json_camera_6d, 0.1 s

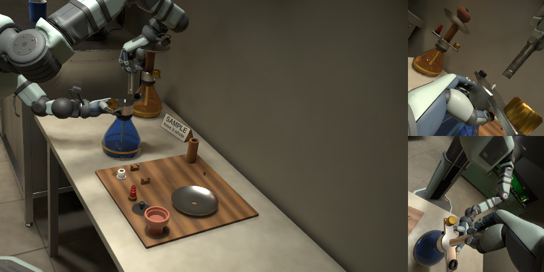R -232 -213 1460, -14 87 47, -98 -7 -17, 7, tips 13 29 104, 21 44 105, 4 52 105, -8 36 47. L -271 -87 1536, 91 31 -29, -40 39 -83, 50, tips 14 -6 105, 18 -69 106, 4 -69 105, -10 -67 102. Base. Camera 834, 15 -87 -46
{"right": {"position": [-0.232, -0.213, 1.460], "rotation": [0.119, 0.482, -0.868, -0.983, -0.068, -0.172], "gripper": 0.007, "thumb": [0.013, 0.029, 0.104], "index": [0.021, 0.044, 0.105], "middle": [0.004, 0.052, 0.105], "ring": [-0.008, 0.036, 0.047]}, "left": {"position": [-0.271, -0.087, 1.536], "rotation": [0.141, -0.869, -0.474, -0.397, 0.389, -0.831], "gripper": 0.050, "thumb": [0.014, -0.006, 0.105], "index": [0.018, -0.069, 0.106], "middle": [0.004, -0.069, 0.105], "ring": [-0.010, -0.067, 0.102]}, "base": [0.000, 0.000, 0.000]}

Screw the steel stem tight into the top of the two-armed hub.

{"right": {"position": [-0.245, -0.210, 1.465], "rotation": [0.153, 0.484, -0.861, -0.976, -0.060, -0.207], "gripper": 0.000, "thumb": [0.016, 0.050, 0.096], "index": [0.018, 0.034, 0.101], "middle": [0.004, 0.038, 0.099], "ring": [-0.008, 0.037, 0.047]}, "left": {"position": [-0.272, -0.082, 1.538], "rotation": [0.156, -0.870, -0.467, -0.396, 0.379, -0.837], "gripper": 0.035, "thumb": [0.015, -0.043, 0.095], "index": [0.016, -0.050, 0.102], "middle": [0.004, -0.057, 0.102], "ring": [-0.011, -0.062, 0.101]}, "base": [0.000, 0.000, 0.000]}
